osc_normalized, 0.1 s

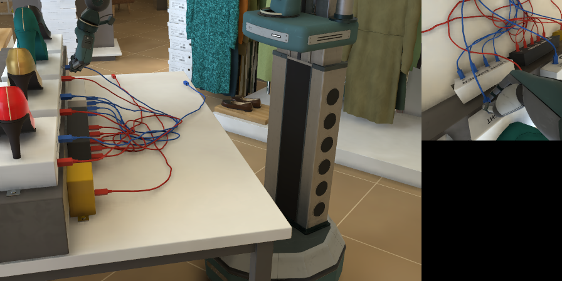R 670 -288 158, 28 -72 -64, 25 70 -67, 1, tips 15 36 124, 16 59 126, 7 45 63. Base. Camera 1215 1303 628, -52 -75 -41, -83 56 2

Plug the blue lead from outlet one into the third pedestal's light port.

[0.006, -0.002, 0.000, 0.003, 0.007, 0.007, 1.00, 0.000, 0.000, 0.000, 0.000, 0.000, 0.000, 0.000, 0.000, 0.000, 0.000, 0.000, 0.000]
